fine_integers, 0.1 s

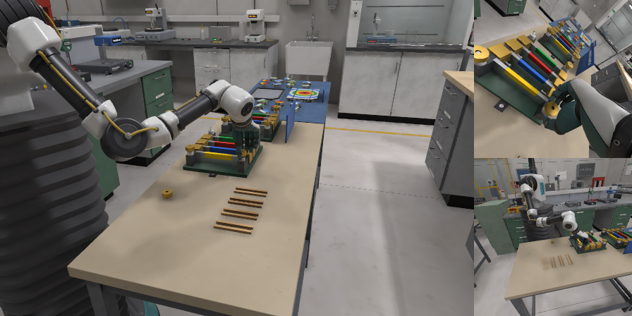R 514 -357 933, 0 -1 -100, 83 56 0, 35, tips 15 22 124, 22 72 125, 4 71 125, -12 72 122, -28 74 109. Base. Camera -176 -1062 1381, 62 66 -43, 72 -69 -1
51360,-35686,93274,14725,27688,-110,3499,1527,2150,12444,2150,7181,12523,399,7118,12502,-1238,7213,12177,-2786,7399,10948,0,0,0

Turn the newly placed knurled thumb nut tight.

51322,-35730,93259,9533,29935,-109,3442,1538,2160,12445,2152,7155,12522,404,7099,12497,-1237,7219,12173,-2782,7455,10948,14,7,-1
